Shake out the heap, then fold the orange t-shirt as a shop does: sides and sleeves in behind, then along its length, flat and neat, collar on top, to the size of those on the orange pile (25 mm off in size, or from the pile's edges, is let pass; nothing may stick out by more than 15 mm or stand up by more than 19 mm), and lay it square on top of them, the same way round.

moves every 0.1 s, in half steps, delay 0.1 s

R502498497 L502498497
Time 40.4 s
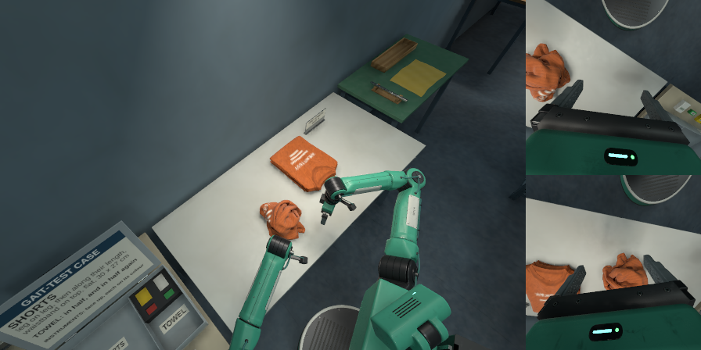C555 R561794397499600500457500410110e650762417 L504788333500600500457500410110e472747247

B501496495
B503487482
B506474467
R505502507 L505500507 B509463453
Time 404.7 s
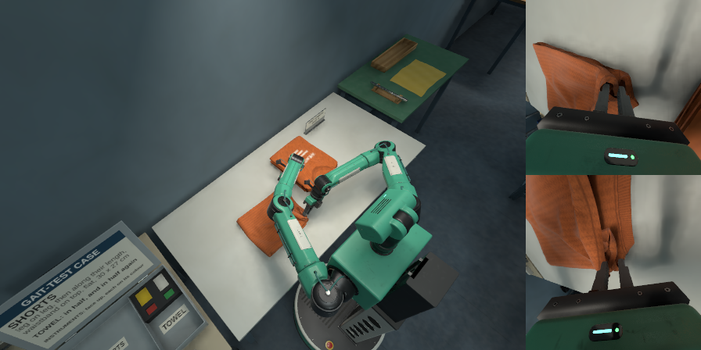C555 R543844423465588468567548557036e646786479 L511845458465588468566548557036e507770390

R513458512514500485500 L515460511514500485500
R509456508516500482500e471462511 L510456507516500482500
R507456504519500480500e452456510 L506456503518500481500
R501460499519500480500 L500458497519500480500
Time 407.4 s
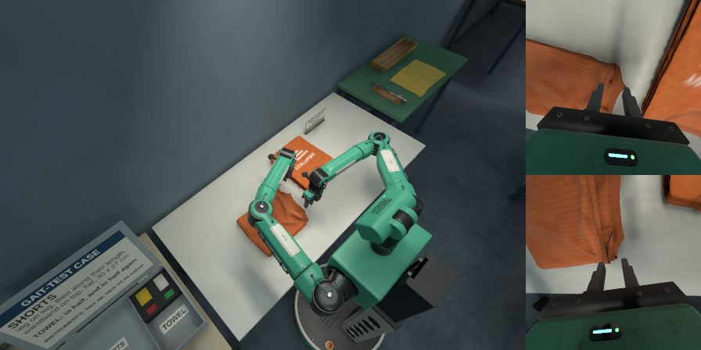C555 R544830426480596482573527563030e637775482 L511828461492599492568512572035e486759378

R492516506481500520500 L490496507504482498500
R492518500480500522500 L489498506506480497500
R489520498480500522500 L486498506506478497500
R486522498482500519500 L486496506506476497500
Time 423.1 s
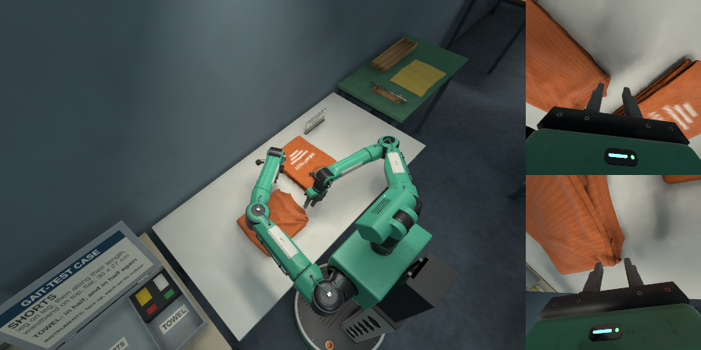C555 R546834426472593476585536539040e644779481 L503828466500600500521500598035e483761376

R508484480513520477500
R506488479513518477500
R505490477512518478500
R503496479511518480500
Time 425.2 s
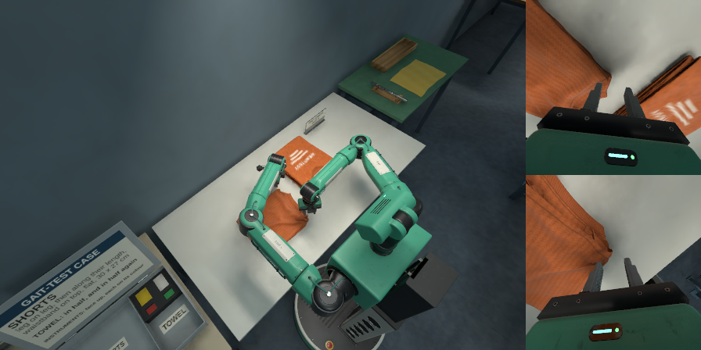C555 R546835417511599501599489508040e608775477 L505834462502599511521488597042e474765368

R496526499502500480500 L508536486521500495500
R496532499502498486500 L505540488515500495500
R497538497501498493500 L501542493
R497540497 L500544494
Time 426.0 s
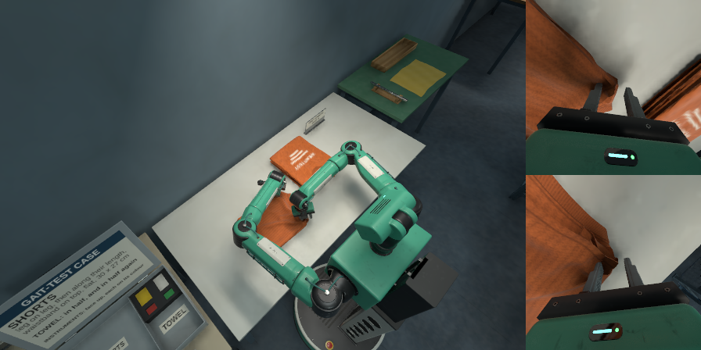C555 R544850417524597502597476509040e601782474 L506852459505597523520476595042e470774363

R499512499 L501512499
hold
R501506499500500500503
R501506499500500500503
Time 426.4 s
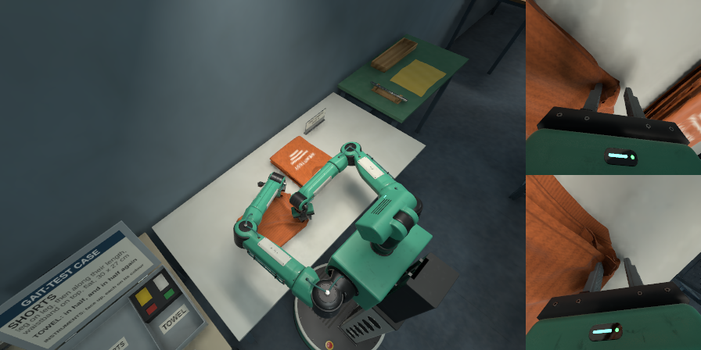C555 R543852417524597502597476509040e601783474 L506853459505597523521476595042e470775363

hold
hold
hold
R501506499498502496500 L500506497503500500500
R501506499500502494500 L500504497506500500500
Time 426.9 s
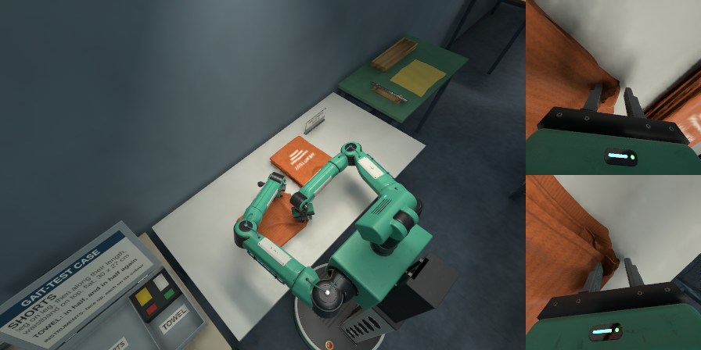C555 R543852417523597502597477509042e601783474 L506853459505597523521476595042e470775363

R500508497501500493500 L498504496507500498500
R499510499501500490500 L497504497508500497500
R500512500501500487500 L497502497511500497500
R501514499501500484500 L496504496511500497500
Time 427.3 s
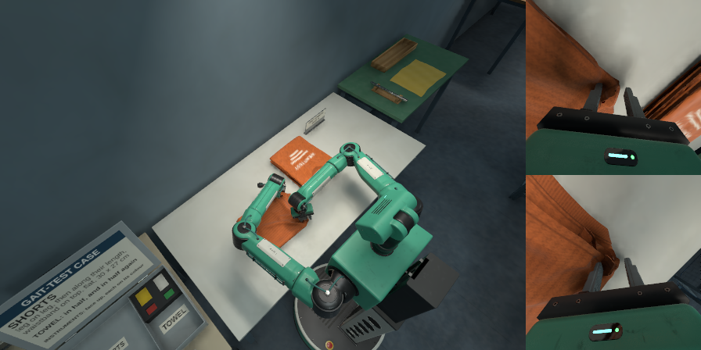C555 R543852417528596502596472508041e598783473 L506853459506596529520471593042e468775360

R501518499501500484500 L493510496511500497500
R501522499501500487500 L494516497511500497500
R501526499500500489500 L494522497510500498500
R503528500500500489503 L491528497508500500500
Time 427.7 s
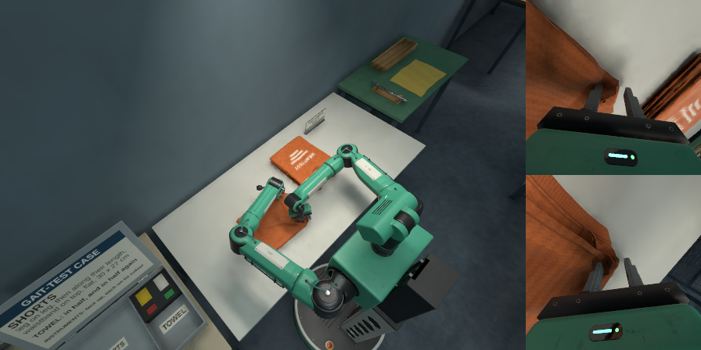C555 R543851417536593503593464508040e594783471 L506852458508593537520462591041e465777357

R503530500500500489503 L491532497506500500500
R504532498 L491536497
R506532500500500494503 L492536500501500499500
hold
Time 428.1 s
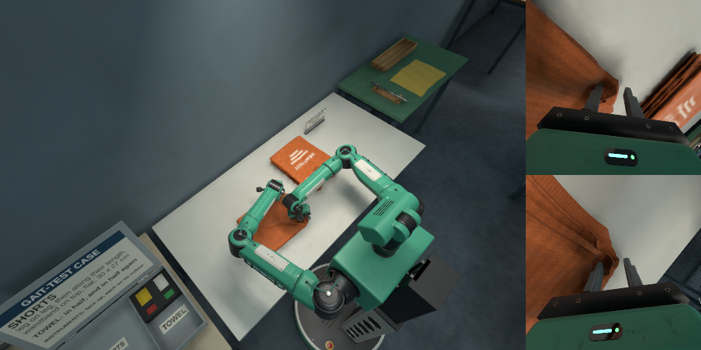C555 R543851417539592504592461507038e593783470 L506852458509591540519459589040e465778355

hold
hold
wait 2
R503528500 L491532497
R499520499 L490524493
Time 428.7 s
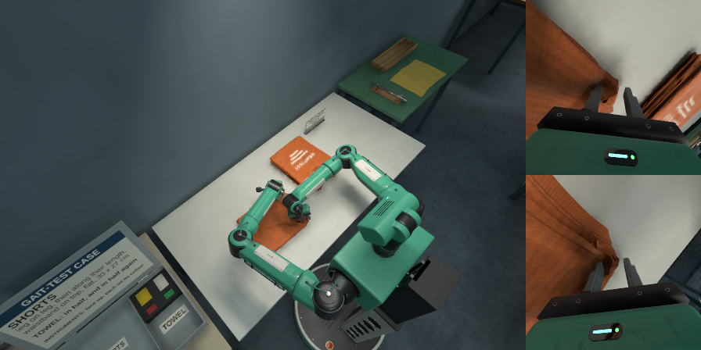C555 R542851417539592504592461507038e593783470 L506852458510591540519459589040e464778355

R496512499500500494493 L490520493500498503491
R496510499 L491518492
R497508497 L497510494
R501502499 L497508494
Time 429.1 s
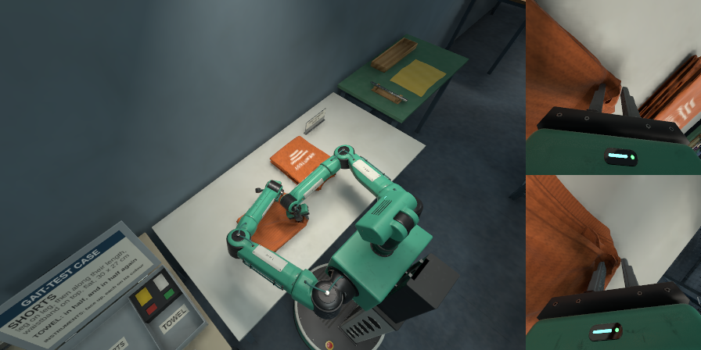C555 R541851417541591504591459508030e591783469 L505853457509591540518459589030e463777354

R501502499499500499490 L498508496501500501490
L498508496
L500504497
L500504497
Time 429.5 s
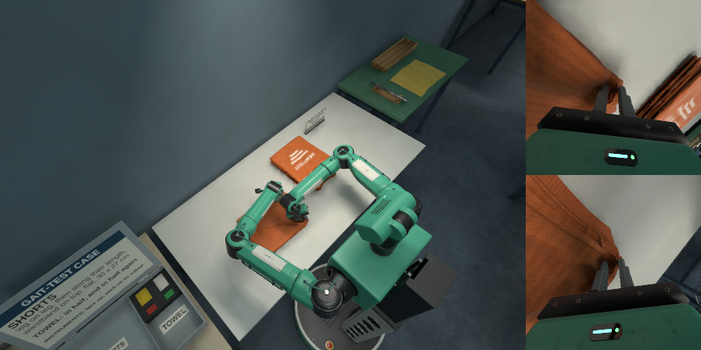C555 R541851417541591503591458508020e591783469 L504853456509591540519459589019e463777354

R503502497500500500490 L500504497500500500490
hold
R501500499500500500497 L500502500
R503502500
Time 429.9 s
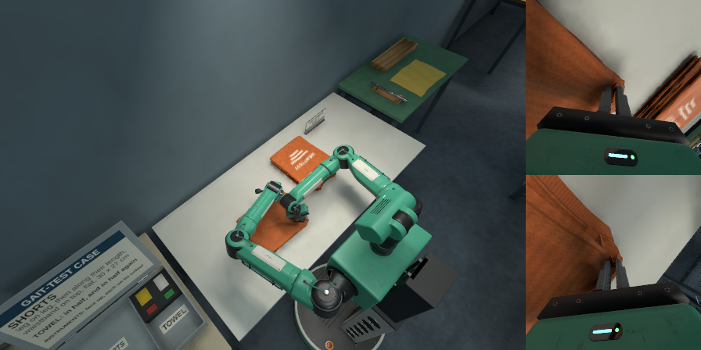C555 R541851417541591503591458508004e591783469 L504853456509591540518459589009e463777353

R503502500500500500505
L500504500
R504502498
hold
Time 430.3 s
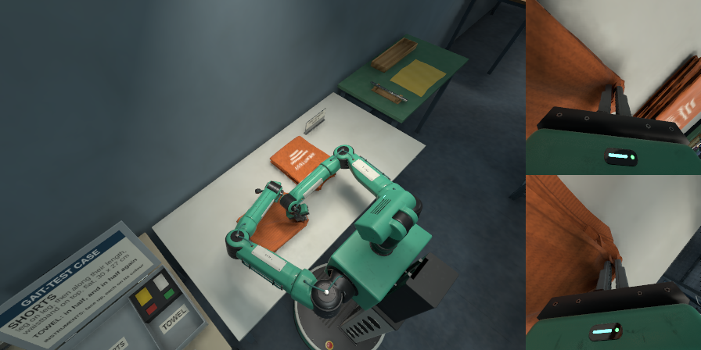C555 R541852417541591503591458508008e592783469 L504853456509591540519459589009e463777353

R501502499500500500495 L501502499500500500495
R501504499
L500504500
hold
